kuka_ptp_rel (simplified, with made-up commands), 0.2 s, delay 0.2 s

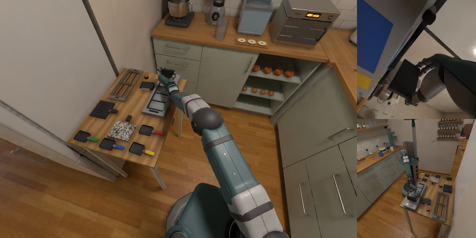R joints -53 72 56 -41 -82, 602 681 106, 96 29 -5, -28 95 14, 73, tips 7 5 125, 25 102 125, 3 85 125. Torso joints 639. Base. Head 33 56. Camera 0 212 698, 47 30 -83, 54 -84 0

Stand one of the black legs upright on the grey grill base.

PTP_REL {A1 0.00, A2 0.90, A3 -0.81, A4 -0.05, A5 0.01}
GRIP(58.2)
